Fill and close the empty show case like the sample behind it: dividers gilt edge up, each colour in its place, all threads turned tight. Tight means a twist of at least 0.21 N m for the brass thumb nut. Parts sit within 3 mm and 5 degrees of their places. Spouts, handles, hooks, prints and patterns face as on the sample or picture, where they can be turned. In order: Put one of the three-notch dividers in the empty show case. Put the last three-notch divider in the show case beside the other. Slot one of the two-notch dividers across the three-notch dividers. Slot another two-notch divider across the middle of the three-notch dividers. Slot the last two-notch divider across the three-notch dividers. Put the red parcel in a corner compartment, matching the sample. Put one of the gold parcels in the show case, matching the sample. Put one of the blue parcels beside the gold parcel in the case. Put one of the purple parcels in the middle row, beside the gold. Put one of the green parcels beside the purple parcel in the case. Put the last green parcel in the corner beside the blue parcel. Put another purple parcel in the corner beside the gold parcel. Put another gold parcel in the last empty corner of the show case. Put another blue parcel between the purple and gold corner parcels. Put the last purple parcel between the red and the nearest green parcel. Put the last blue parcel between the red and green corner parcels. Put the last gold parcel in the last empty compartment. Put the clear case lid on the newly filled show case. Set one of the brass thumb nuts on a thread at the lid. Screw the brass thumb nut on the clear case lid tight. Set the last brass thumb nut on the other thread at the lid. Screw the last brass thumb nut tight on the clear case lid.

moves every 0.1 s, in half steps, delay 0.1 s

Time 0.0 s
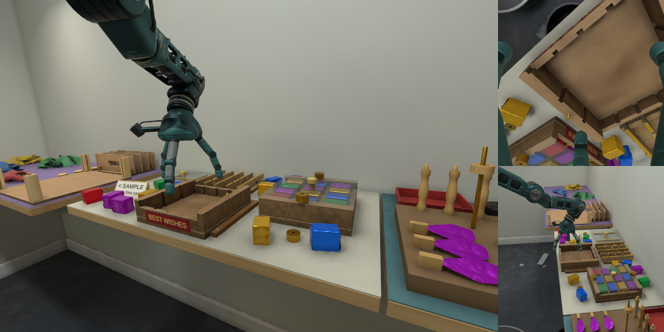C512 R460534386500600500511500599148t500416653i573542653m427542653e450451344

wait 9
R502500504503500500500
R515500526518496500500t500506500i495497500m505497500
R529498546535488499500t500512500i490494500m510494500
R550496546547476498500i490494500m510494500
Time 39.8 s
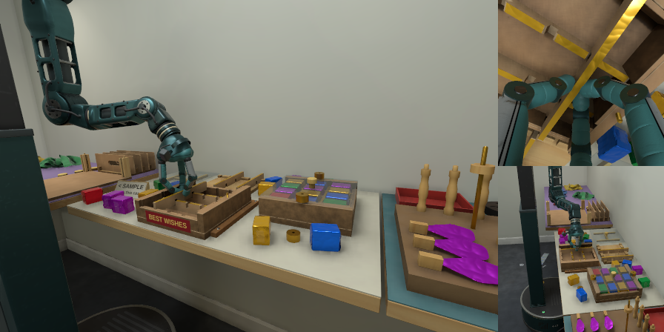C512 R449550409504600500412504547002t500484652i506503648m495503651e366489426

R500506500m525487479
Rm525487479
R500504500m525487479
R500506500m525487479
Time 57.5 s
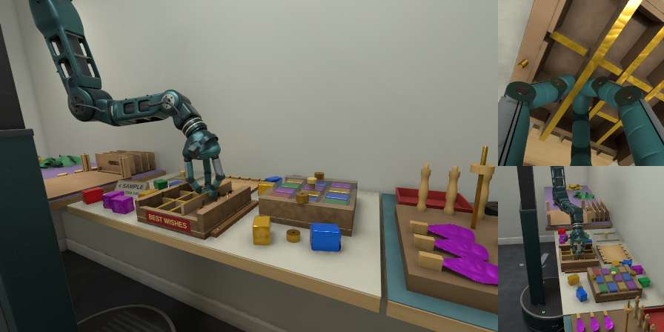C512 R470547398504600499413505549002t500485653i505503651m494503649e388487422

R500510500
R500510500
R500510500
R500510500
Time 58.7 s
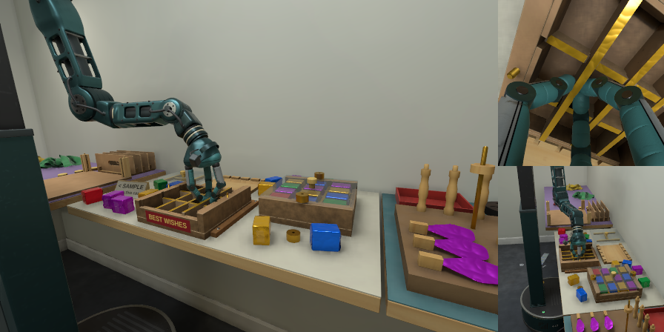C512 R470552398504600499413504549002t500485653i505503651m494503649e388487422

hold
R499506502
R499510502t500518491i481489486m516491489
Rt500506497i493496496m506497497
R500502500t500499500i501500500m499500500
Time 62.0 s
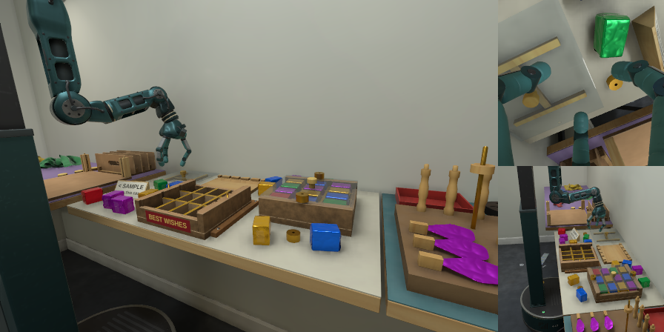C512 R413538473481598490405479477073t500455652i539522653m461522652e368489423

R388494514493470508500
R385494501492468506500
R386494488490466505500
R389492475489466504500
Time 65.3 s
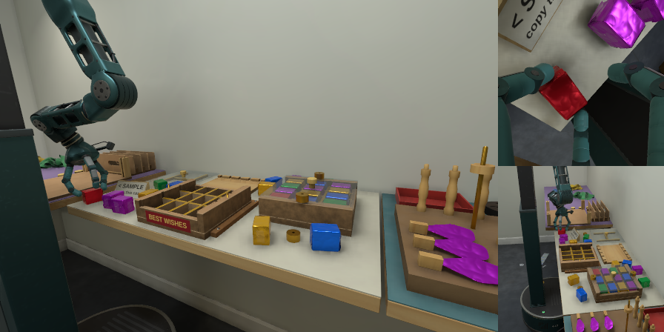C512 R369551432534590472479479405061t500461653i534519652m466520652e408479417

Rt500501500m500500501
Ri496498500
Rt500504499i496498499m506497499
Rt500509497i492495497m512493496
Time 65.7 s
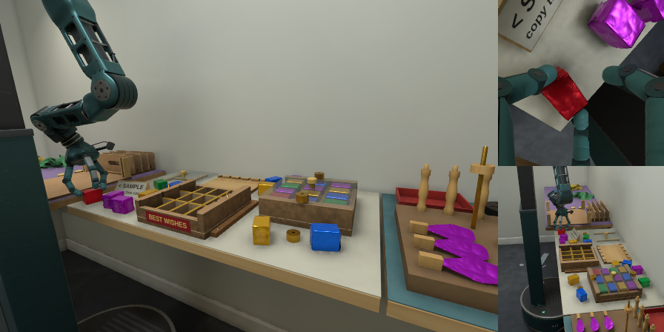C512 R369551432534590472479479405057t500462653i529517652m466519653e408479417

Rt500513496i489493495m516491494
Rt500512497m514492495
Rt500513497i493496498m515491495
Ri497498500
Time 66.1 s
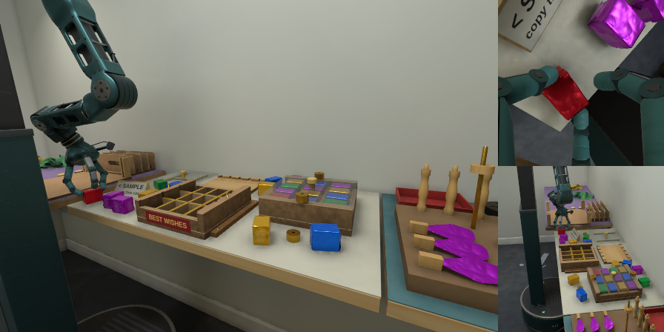C512 R369551432534590472479479405046t500464652i519511648m468518652e408479417

hold
R500498500
R497486503502502501500
R496472510506506502500t500512497i501501500m514492496
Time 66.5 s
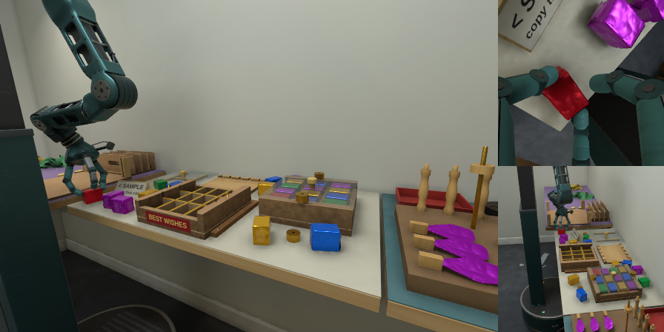C512 R369550433533590473479479405045t500464652i517510648m468518652e408479417

R491462537522524506500
R485454566539542510500t500511497m513492496
R487446582547552509500i501501500
R493440584550556509500t500510497
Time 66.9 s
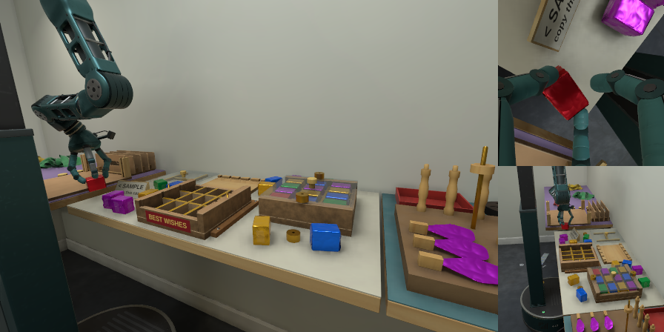C512 R366539448521597491449503414046t500464652i518510648m468519652e406479410

R499436584550558512500
R503436582549560514500
R506438579547562517500t500511497i499500500m515492496
R507440577545562518500
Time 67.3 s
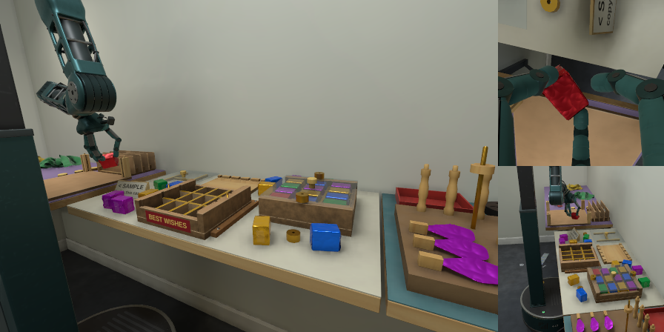C512 R366526464512598516419519444046t500464652i518511648m468519652e397481405

R507444577544560522500
R507450577541560525500
R507456580539560528500
R510462583538560533500
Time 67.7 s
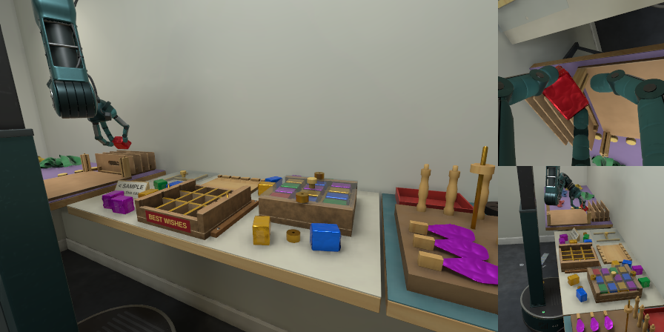C512 R368514484507590544400508498045t500464652i518510648m468519653e384485407

R520470581535560533500i501501500m514492495
R531480577532560536500
R547492568529562536500i501501501m513493496
R563504555525564535500
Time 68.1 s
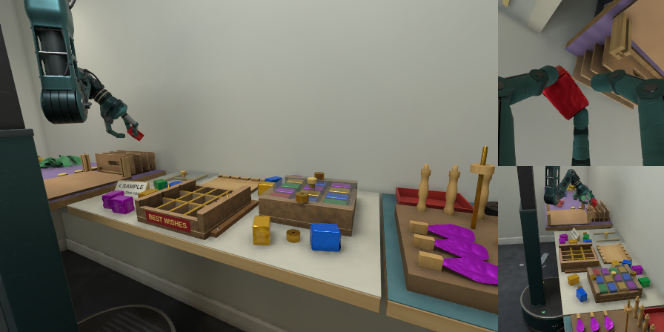C512 R375510499508580559409482537046t500464652i519511648m468519652e373488414

R580514535521566534500i499500500m514492495
R592522516516568533500
R597528495515570532500
R602530477515570529500
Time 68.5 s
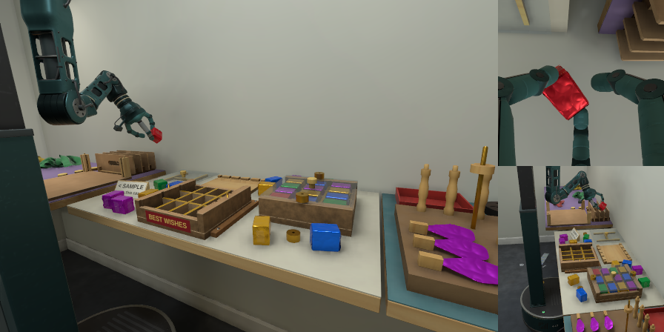C512 R394515503520575563446455571046t500464652i518510649m468518652e369488418

R601530460513572525500
R599528451512574523500
R594524441513574522500
R592520437514572520500
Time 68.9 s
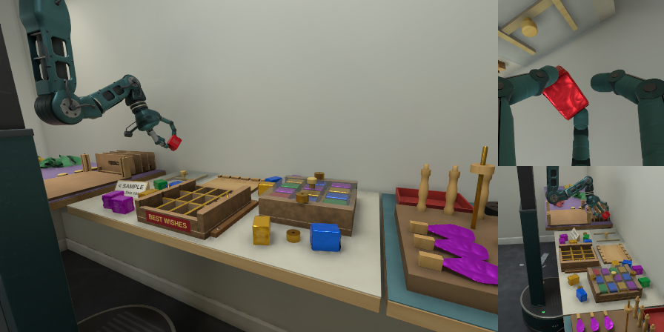C512 R418521491540574553505440580046t500464652i518510648m468518652e366488419

R587516433515572519500
R586510432517574517500
R586504432519576514500
R587500430521574513500
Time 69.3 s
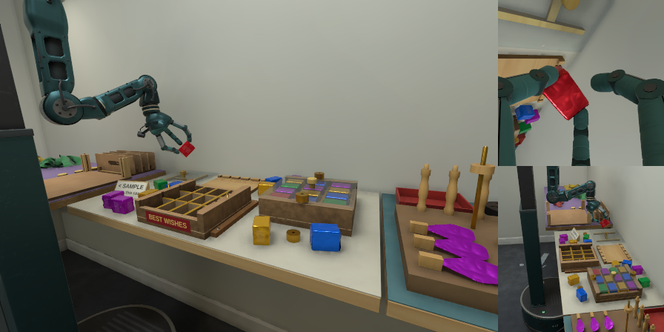C512 R438523476556574537552434554046t500464652i518510648m468518652e366489423

R587496427521572510500
R587492424522572508500
R584490422523570507500
R581490419522566506500
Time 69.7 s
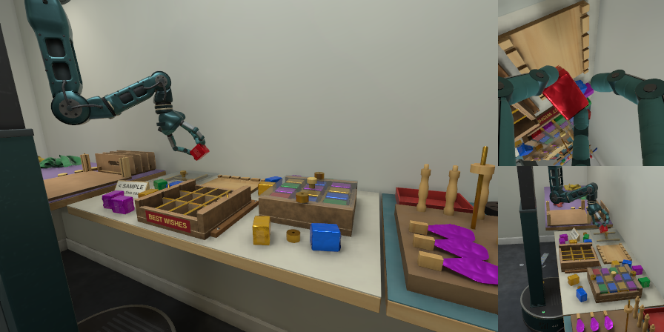C512 R457522458566574517573433508046t500464652i518510648m468518652e372489427

R576490415522564506500
R570492410522562506500
R564496405522560506500
R558500400522558506500
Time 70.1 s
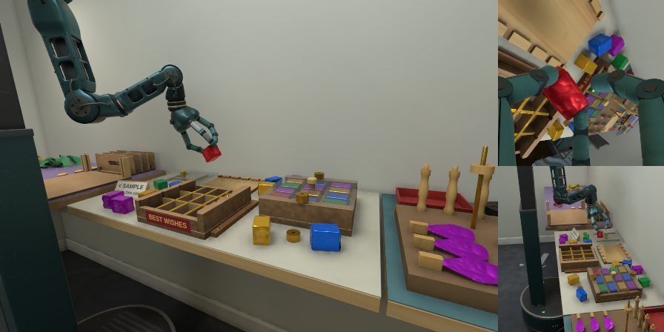C512 R472521438565576499570439463046t500464652i518510648m468518652e382488427

R548506396520558507500
R538510392520556507500
R526516390520556507500
R515520388522556508500
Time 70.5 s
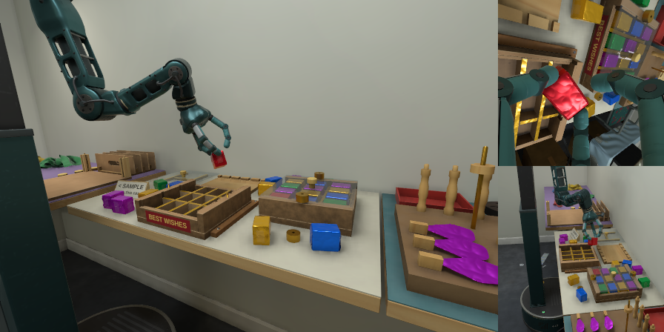C512 R478523417559580486553449432046t500464652i518510648m468518652e391486422

R504524389523554510500
R495528390523554510500
R484530391523554510500
R476530397522552508500
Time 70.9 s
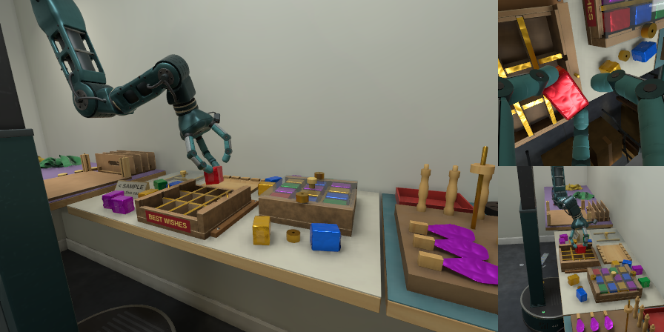C512 R476530389543588480518470406046t500464652i518510648m468518652e396484414

R474526414520546507500
R476522434516536506500
R486512464509520502500
hold
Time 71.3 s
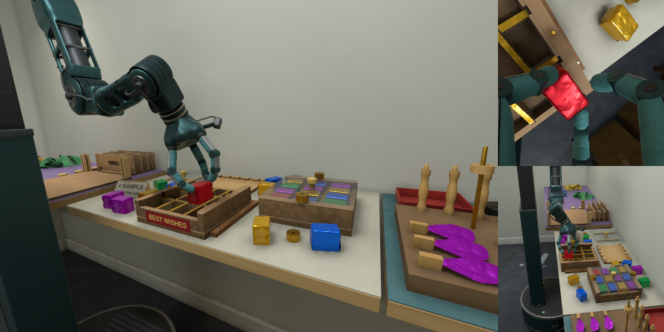C512 R472534378536591481498480402046t500464652i518510648m468518652e396482408

R499500502
hold
hold
hold
R499502502
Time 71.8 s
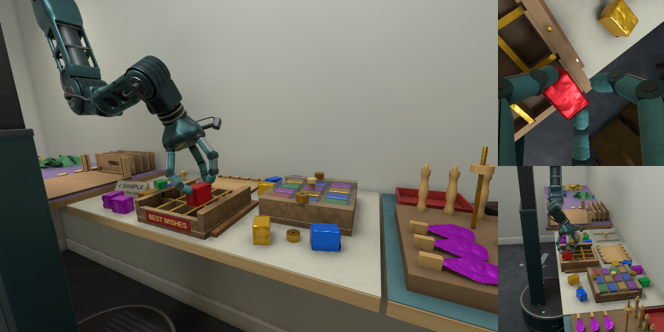C512 R472534378536591480498480402046t500464652i518510648m468518652e396483408

R499508502
R499516502
R500522500
R500524500
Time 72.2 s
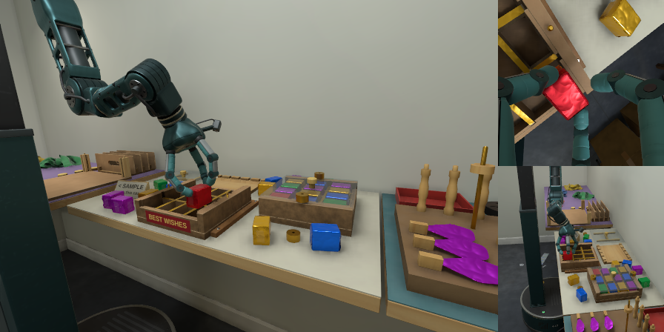C512 R472538378536591480498480402046t500464652i518510648m468518652e396483408

R500526500
R500526500
R500526500
R500524500
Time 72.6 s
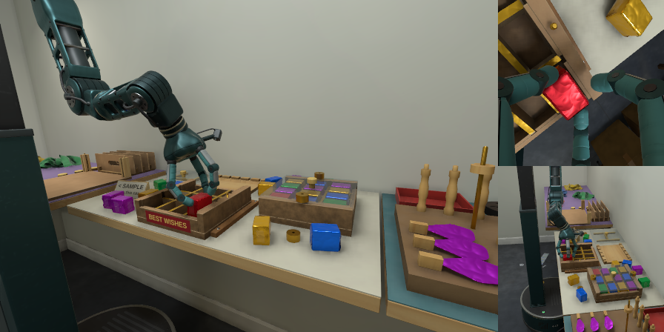C512 R472543378536591480498480402046t500464652i518510648m468518652e396483408

R500522500
R500516500
R500508500
hold
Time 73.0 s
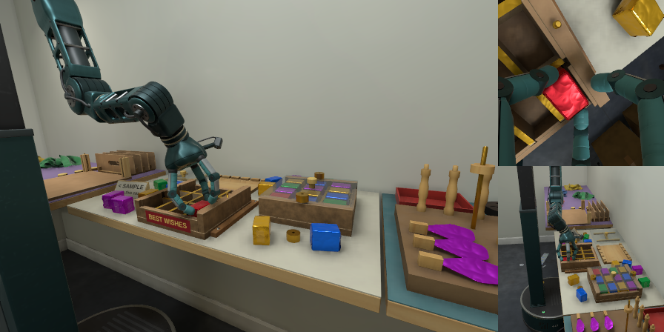C512 R472547378536591480498480402046t500464652i518510648m468518652e396482408

hold
Rt500508498m511495497
Rt500503499m504498499
Rt500499500m499500500
Rt500499500i501501500
Rt500498500i502501500m499501500
Rt500498500i503502500m498501500
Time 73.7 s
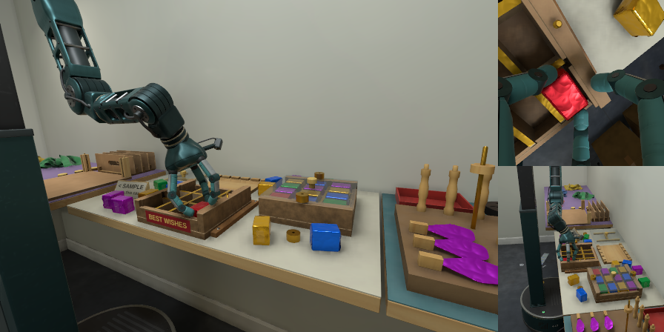C512 R472547378536591480498480402049t500462653i519511648m466520652e396482408

Rt500494500i508505501m495503500
Rt500495500i513508503
Rt500498500i513508503m498501500
Ri510506503m501499500
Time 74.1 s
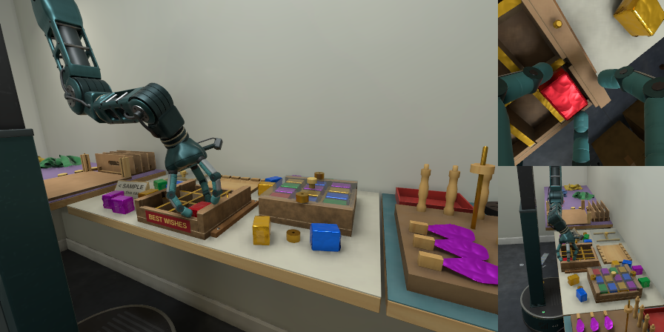C512 R472547378536591480498480402064t500457653i530517651m462522652e396482408

R500498500
R500486500i503502501
R500468500
R504440498498494496500
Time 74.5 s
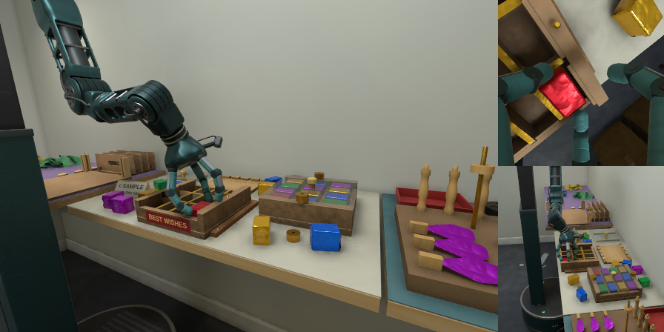C512 R472542378537591480499479402067t500458653i535520653m464521652e396483408

R512416495498488493500t500498500i503502500m498501500
R529406488498482487500t500497500
R547408480496476483500
R567422471496474480500
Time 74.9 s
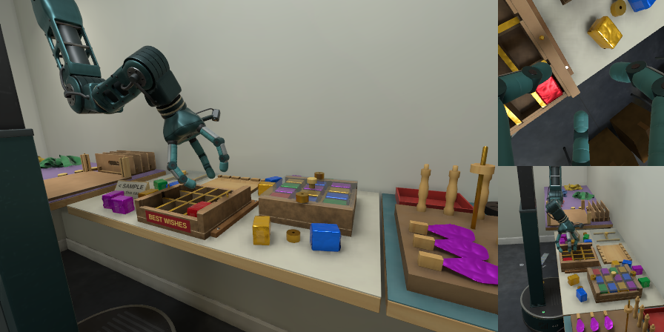C512 R478524376547587484509477403071t500456653i538522652m462522652e399481405

R584440464494474479500
R598458461493474481500
R598474461492478482500
R584486467493484486500
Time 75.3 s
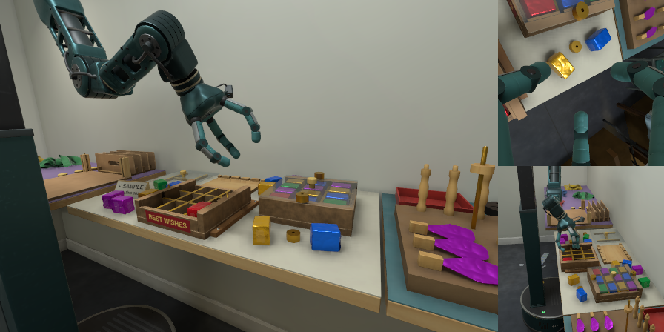C512 R501514366562578490524469408072t500455653i538522652m462522652e413470395

R564494476495490490500
R533498486
R508500497500498497500
R499500502
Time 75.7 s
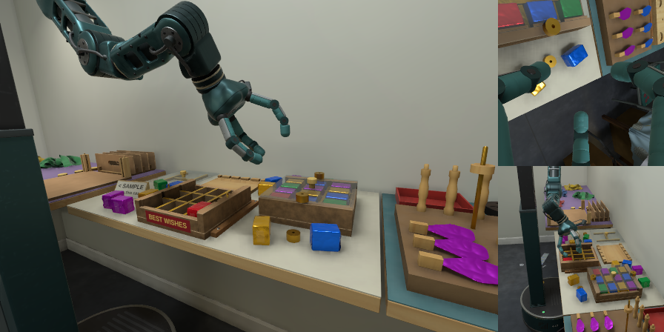C512 R507514364565575492526467409072t500455653i538522652m462522652e420463391

hold
hold
R500508500e499510502
R500524500e499524502
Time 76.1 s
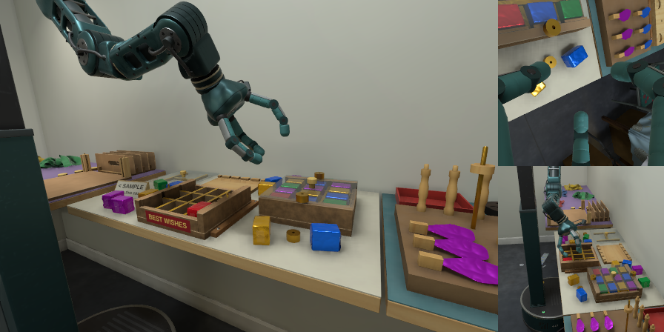C512 R507515364565575492526467409072t500455653i538522652m462522652e420463391

R500538500e500538500
R500548500e500544500
R500552500e500544500
R500550500e500542500
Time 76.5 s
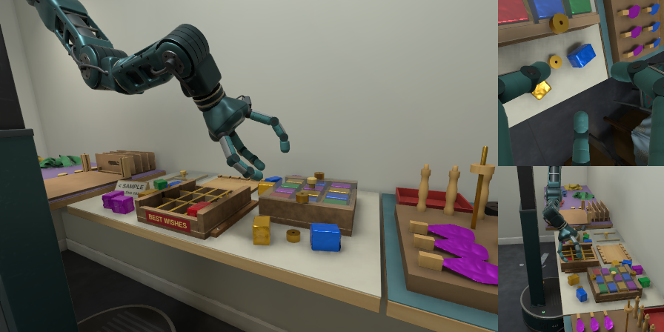C512 R507526364565575492526467409072t500455653i538522652m462522652e420472391

R500546500e500542500
R500542500e500542500
R500538500e500542500
R500540500e500542500
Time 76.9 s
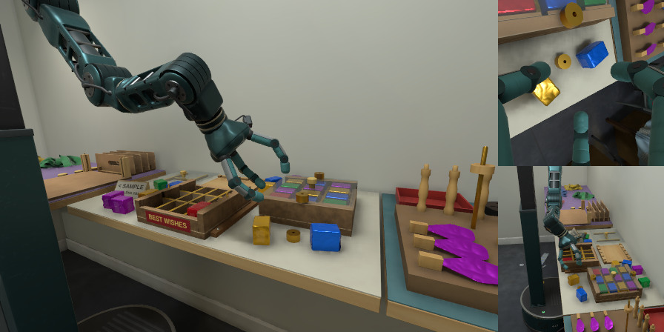C512 R507534364565575492526467409072t500455653i538522652m462522652e420481391

R500536500e499544502
R498524499e499540502
R500510500
R500502500
